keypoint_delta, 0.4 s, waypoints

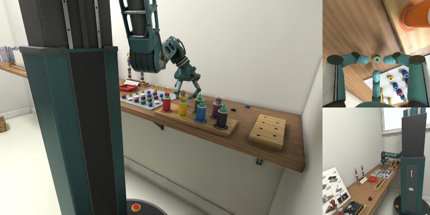R 111 257 787, 0 100 0, -100 0 10, 37, tips 0 -27 136, 23 13 137, -23 13 136. Base. Camera 278, 1 36 93, 100 -3 0

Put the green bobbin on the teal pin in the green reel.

R498514498488500501512500499t500507500i495497500m504498500 B501500500
